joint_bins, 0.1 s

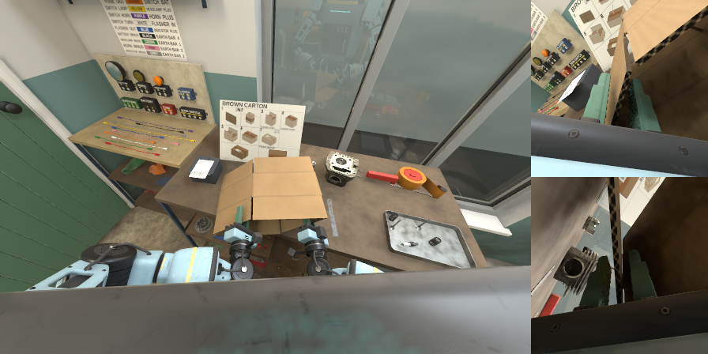R joints 26 35 -71 98 -71 -66 154, 450 -178 73, 100 -2 0, 2 72 69, 22. L joints 54 20 -106 93 -49 -90 60, 456 64 85, 100 -1 -1, -1 -59 -81, 22. Torso joints 508. Base. Head -3 47. Camera 105 -4 652, 68 -3 -74, -5 -100 0

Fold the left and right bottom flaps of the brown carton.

128 128 128 128 128 128 128 37 128 128 128 128 128 128 128 38 128 128 128 128 128 128
